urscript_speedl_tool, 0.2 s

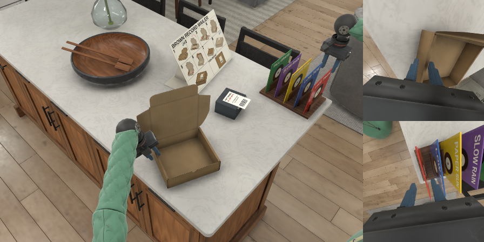R 655 884 1155, 0 100 0, -70 0 72, 38. L -113 1064 806, 39 91 16, 84 -42 35, 26. Base. Camera 2049, 0 73 68, 100 0 0

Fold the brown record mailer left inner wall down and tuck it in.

speedl(in_tool([-0.028, -0.006, 0.004, -0.02, 0.02, -0.11]), a=5) # right
rq_move(168) # right
speedl(in_tool([0.000, 0.000, 0.000, 0.00, 0.00, 0.00]), a=5) # left
rq_move(196) # left
set_base([0.000, 0.000, 0.00])
